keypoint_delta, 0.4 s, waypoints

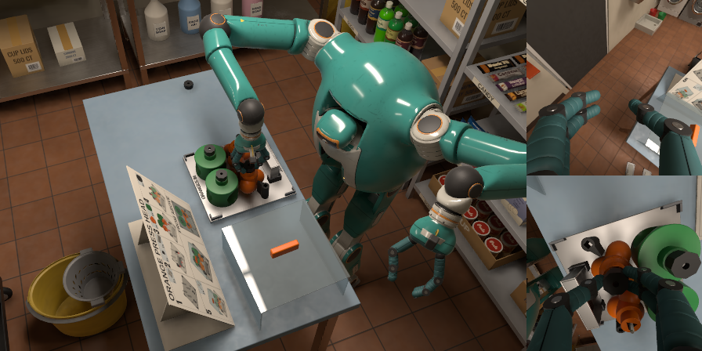R 0 1258 998, 0 100 1, -99 0 -17, 24, tips 0 -20 145, 12 20 146, -12 23 146. L 330 997 491, -39 74 -55, -82 -1 57, 39, tips 0 29 146, 12 -27 147, -12 -27 147. Base. Camera 1376, 3 79 61, 100 -3 0

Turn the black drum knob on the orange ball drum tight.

R500499500480500472522500526t500527486i500479492m500475491 L500500500496501504502501498t500500500i500500500m500500500 B500500500
